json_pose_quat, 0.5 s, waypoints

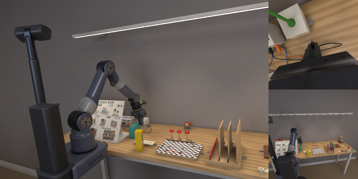R 576 -120 60, 28 -3 -96, -8 -100 0, 11. Base. Camera -826 -893 618, 85 49 -18, 48 -87 -10
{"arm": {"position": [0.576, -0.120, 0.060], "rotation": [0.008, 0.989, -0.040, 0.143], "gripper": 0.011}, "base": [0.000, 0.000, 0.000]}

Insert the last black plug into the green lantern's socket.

{"arm": {"position": [0.579, -0.114, 0.061], "rotation": [0.000, 0.990, -0.006, 0.141], "gripper": 0.000}}
